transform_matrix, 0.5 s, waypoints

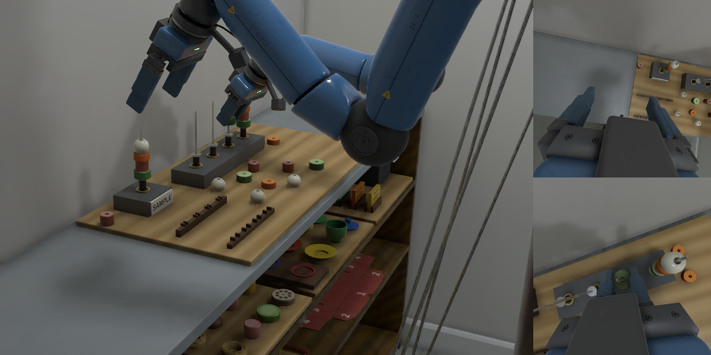R 573 -408 116, 54 -21 -81, -37 -93 0, 29. L 549 118 308, 49 -10 -87, -21 -98 0, 94. Base. Camera 108 1289 651, 20 -91 -36, -97 -22 2
right matrix: 0.755 -0.373 0.539 0.573 -0.305 -0.928 -0.215 -0.408 0.580 -0.002 -0.814 0.116; gripper: 0.029
left matrix: 0.847 -0.207 0.490 0.549 -0.181 -0.978 -0.101 0.118 0.501 -0.003 -0.866 0.308; gripper: 0.094
base: 0.000 0.000 0.000

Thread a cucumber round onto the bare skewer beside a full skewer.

right matrix: 0.754 -0.373 0.541 0.573 -0.303 -0.928 -0.218 -0.408 0.583 0.001 -0.813 0.093; gripper: 0.027
left matrix: 0.847 -0.207 0.490 0.549 -0.181 -0.978 -0.101 0.118 0.500 -0.003 -0.866 0.308
